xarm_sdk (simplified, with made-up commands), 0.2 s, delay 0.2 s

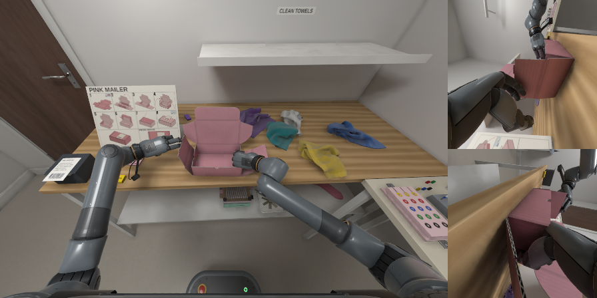R 596 -77 34, 86 -3 -50, 3 100 -1, 0, tips 16 40 123, 24 52 125, 6 45 64, -14 43 57. L 604 221 95, 75 -34 -57, 1 86 -50, 46, tips 17 -15 123, 26 -79 125, 6 -78 125, -13 -40 66. Base. Head 0 46. Camera 128 0 564, 70 0 -72, 0 -100 0
right.set_servo_cartesian([596.2, -76.6, 33.8, -179.3, 59.7, 179.0])
right.set_gripper_position(0)
right.move_thumb(16.5, 40.0, 123.4)
right.move_index(23.9, 52.3, 124.8)
right.move_middle(5.6, 44.6, 63.8)
right.move_ring(-13.6, 42.9, 56.6)
left.set_servo_cartesian([604.2, 221.1, 95.1, -138.6, 40.7, -150.7])
left.set_gripper_position(409)
left.move_thumb(16.7, -15.4, 123.4)
left.move_index(26.4, -78.7, 124.5)
left.move_middle(5.6, -77.6, 124.8)
left.move_ring(-13.1, -40.3, 66.4)
base.move(0.0, 0.0, 0.0)
head.move(0.0, 45.9)

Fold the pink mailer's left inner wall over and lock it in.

right.set_servo_cartesian([597.6, -78.6, 24.0, -177.6, 60.9, 180.5])
right.set_gripper_position(2)
right.move_thumb(22.3, 76.7, 102.6)
right.move_index(20.9, 17.1, 100.7)
right.move_middle(5.6, 44.6, 63.7)
right.move_ring(-13.4, 42.5, 56.6)
left.set_servo_cartesian([604.5, 176.2, 99.7, -136.0, 40.7, -148.7])
left.set_gripper_position(418)
left.move_thumb(16.7, -15.0, 123.4)
left.move_index(26.5, -77.9, 124.4)
left.move_middle(5.6, -77.7, 124.9)
left.move_ring(-13.1, -40.3, 65.7)
head.move(-0.1, 45.9)
